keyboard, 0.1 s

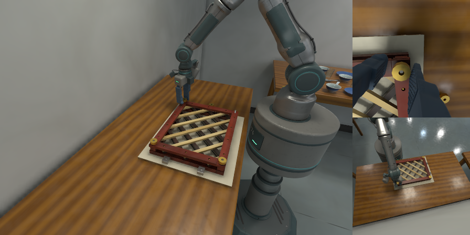R 59 498 930, 7 99 7, 64 -10 76, 39. Base. Camera 576, 1 56 83, 100 -2 0

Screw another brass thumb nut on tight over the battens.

> d1 s1 e4 x22
